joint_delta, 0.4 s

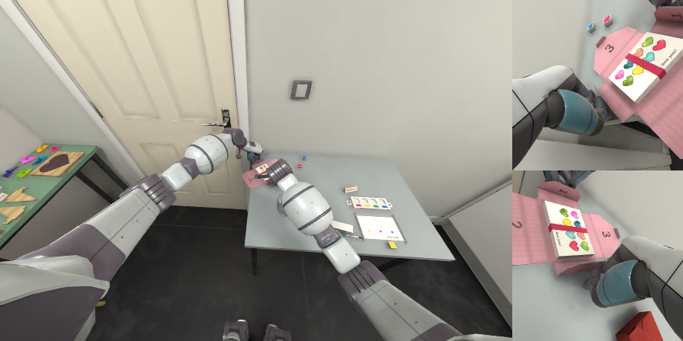R joints 32 13 -38 95 -7 -87 40, 667 -68 804, -7 -19 -98, 99 -13 -5, 0, tips 47 78 127, 30 52 79, 7 50 80. L joints 57 22 -52 60 65 -51 -48, 844 112 805, 18 12 -98, -45 89 2, 0, tips 46 -79 126, 29 -54 79, 8 -50 80. Torso joints 561. Base. Camera 116 9 1539, 66 8 -75, 12 -99 0

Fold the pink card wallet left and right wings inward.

R509494503496504512498500t499504498i500499500m500500500 L499504504518514480507500t499495497i500501500m500500500 B500500500
